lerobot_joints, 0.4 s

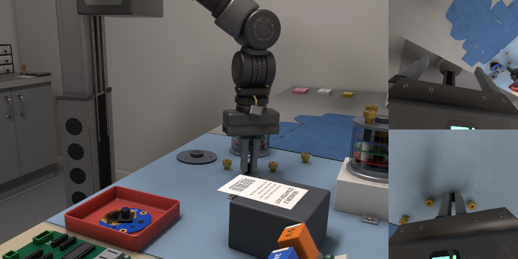R joints 73 52 -111 74 -55 -2 3, 493 -492 841, 0 -1 -100, -93 -36 0, 10. L joints 121 -4 -127 57 -76 47 146, 626 91 1248, 0 0 -100, 0 -100 0, 110. Torso joints 862. Base. Camera 515 -1281 1130, -17 95 -26, 98 18 1
{"right_j1.pos": 73.0, "right_j2.pos": 52.4, "right_j3.pos": -110.5, "right_j4.pos": 74.4, "right_j5.pos": -54.8, "right_j6.pos": -1.6, "right_j7.pos": 2.6, "right_grip.pos": 9, "left_j1.pos": 121.3, "left_j2.pos": -3.9, "left_j3.pos": -127.3, "left_j4.pos": 56.7, "left_j5.pos": -75.5, "left_j6.pos": 47.2, "left_j7.pos": 146.0, "left_grip.pos": 100, "t1.pos": 861.7, "forward.pos": 0.0, "left.pos": 0.0, "turn_left.pos": 0.0}

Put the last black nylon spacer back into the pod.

{"right_j1.pos": 75.5, "right_j2.pos": 54.1, "right_j3.pos": -109.8, "right_j4.pos": 77.9, "right_j5.pos": -57.6, "right_j6.pos": -2.3, "right_j7.pos": 3.9, "right_grip.pos": 7, "left_j1.pos": 121.4, "left_j2.pos": -3.7, "left_j3.pos": -127.1, "left_j4.pos": 56.9, "left_j5.pos": -75.5, "left_j6.pos": 47.1, "left_j7.pos": 146.1, "left_grip.pos": 100, "t1.pos": 861.8, "forward.pos": 0.0, "left.pos": 0.0, "turn_left.pos": 0.0}
